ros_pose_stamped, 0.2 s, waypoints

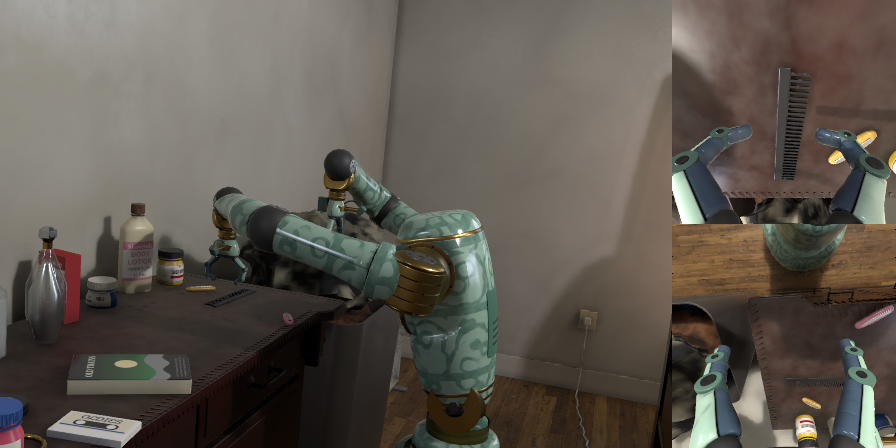R 332 -135 137, 0 0 -100, 0 100 0, 83, tips 0 -50 96, 0 49 97. L 523 -12 43, 0 0 -100, 100 -7 0, 45, tips 0 28 85, 0 -27 85. Camera -210 1467 457, 31 -94 -16, -94 -33 9
right_pose: {position: {x: 0.3315, y: -0.1353, z: 0.1366}, orientation: {x: 0.000, y: -1.000, z: 0.000, w: 0.002}}
right_gripper: {position: 0.0832}
right_thumb: {thumb_x: 0.0000, thumb_y: -0.0495, thumb_z: 0.0964}
right_index: {index_x: 0.0000, index_y: 0.0490, index_z: 0.0969}
left_pose: {position: {x: 0.5227, y: -0.0121, z: 0.0429}, orientation: {x: -0.730, y: -0.684, z: 0.001, w: 0.002}}
left_gripper: {position: 0.0445}
left_thumb: {thumb_x: 0.0000, thumb_y: 0.0280, thumb_z: 0.0847}
left_index: {index_x: 0.0000, index_y: -0.0274, index_z: 0.0850}

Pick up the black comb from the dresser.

right_pose: {position: {x: 0.3314, y: -0.1353, z: 0.1364}, orientation: {x: 0.000, y: -1.000, z: 0.000, w: 0.002}}
left_pose: {position: {x: 0.5305, y: -0.0166, z: 0.0147}, orientation: {x: -0.730, y: -0.684, z: 0.001, w: 0.002}}
left_thumb: {thumb_x: 0.0000, thumb_y: 0.0277, thumb_z: 0.0845}
left_index: {index_x: 0.0000, index_y: -0.0284, index_z: 0.0851}
